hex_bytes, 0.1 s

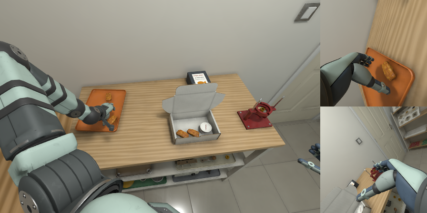R 423 418 158, -50 9 86, 86 16 48, 81, tips 13 -10 103, 18 89 104, 3 90 105, -11 90 102. L -265 643 445, -23 96 13, -30 6 -95, 81, tips 12 9 104, 18 -87 105, 3 -88 105, -11 -88 102. Base. Head 32 52. Camera 703, 0 78 62, 100 0 0

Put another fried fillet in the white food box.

80080080080080080000080080080080080080080080080080080080081A80282B800800800000800800800800800800800800800800800800800800800800800
